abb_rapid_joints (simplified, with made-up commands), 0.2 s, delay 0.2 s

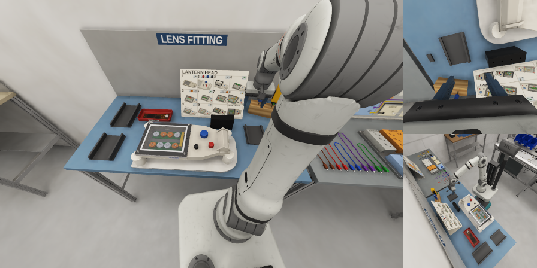R joints 23 6 112 -2 49 -3, 491 -191 218, 18 -11 -98, 32 95 -5, 70. Torso joints 480. Base. Head -8 51. Camera -1 140 641, 62 -9 -78, -14 -99 0
MoveAbsJ [23.0,6.1,112.3,-2.4,49.3,-3.2], v10, fine, tool0;
g_MoveTo 70.0;
Set_torso [480.0];
Set_base [0.0,0.0,0.0];
Set_head [-8.1,51.0];

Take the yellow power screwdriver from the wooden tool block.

MoveAbsJ [31.5,16.4,95.8,0.3,52.1,-11.1], v400, fine, tool0;
Set_base [0.1,0.1,0.0];
